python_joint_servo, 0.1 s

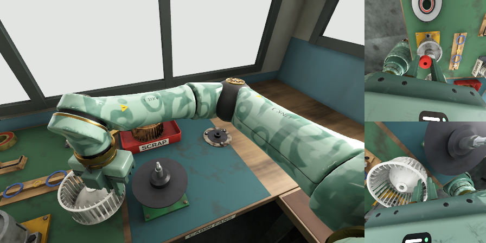R joints 92 16 -83 105 -136 120 -93, 423 -15 960, 0 0 -100, -64 -77 0, 10. L joints 142 54 -124 111 145 -101 143, 450 283 1074, 1 0 -100, 90 -44 1, 28. Torso joints 293. Base. Camera 159 -43 1339, 67 -39 -63, -50 -86 0
right.servo_j([1.607, 0.279, -1.445, 1.826, -2.374, 2.088, -1.622])
right.gripper.move(0.010)
left.servo_j([2.485, 0.943, -2.166, 1.933, 2.522, -1.769, 2.499])
left.gripper.move(0.028)
torso.move(0.293)
base.move(0.000, 0.000, 0.000)

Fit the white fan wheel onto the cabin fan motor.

right.servo_j([1.693, 0.339, -1.374, 1.889, -2.318, 2.193, -1.669])
right.gripper.move(0.008)
left.servo_j([2.480, 0.943, -2.166, 1.934, 2.517, -1.765, 2.498])
left.gripper.move(0.000)
torso.move(0.294)
